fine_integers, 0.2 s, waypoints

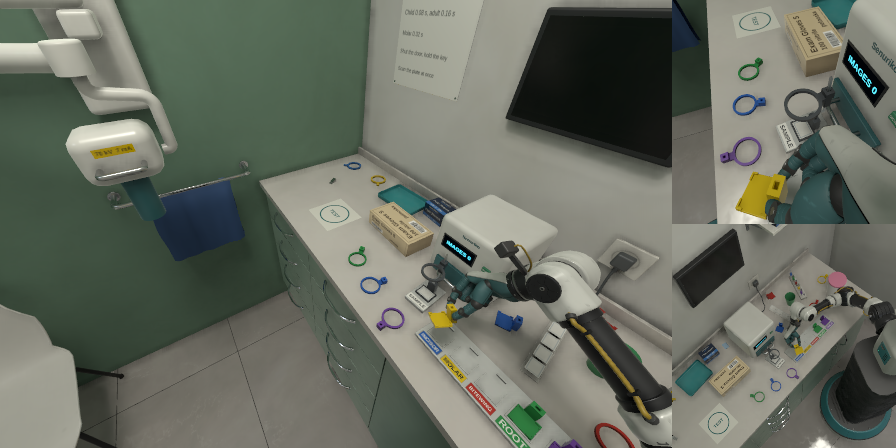R 409 -280 139, -26 59 -77, 94 -4 -35, 10, tips 16 29 124, 16 64 126, 7 45 63, -10 43 56, -22 42 51. Base. Camera 75 -8 669, 77 -2 -64, -3 -100 0
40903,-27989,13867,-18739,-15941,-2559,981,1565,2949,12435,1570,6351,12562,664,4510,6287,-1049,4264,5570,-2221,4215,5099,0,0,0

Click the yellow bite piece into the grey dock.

38145,-32509,8003,-14191,-20155,-4094,0,1693,4053,12135,1724,5196,12241,662,4523,6298,-1067,4282,5534,-2118,4040,5175,-33,-33,1
